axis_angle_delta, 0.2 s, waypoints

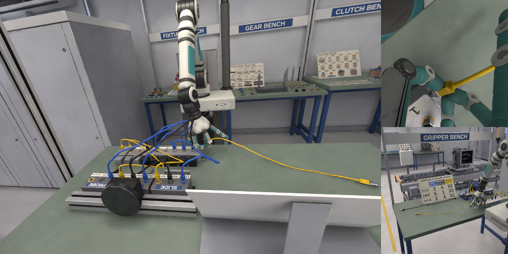R 443 44 52, 1 24 -97, 100 -6 0, 11, tips 0 -15 133, 100 -32 140, 8 10 131, -4 12 132, -90 -29 145. Base. Camera 1152 87 473, -90 -14 -41, -10 99 -11

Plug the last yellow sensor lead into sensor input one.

position: -0.3 -0.4 0.3; rotation: -0.66 -0.29 -0.69 0.2; gripper: 0.0; thumb: 0.0 1.1 -0.9; index: 0.1 0.0 0.0; middle: -0.7 -0.7 -0.6; ring: 0.2 -1.0 -0.7; little: 0.0 0.0 0.0
base: 0.0 0.0 0.0
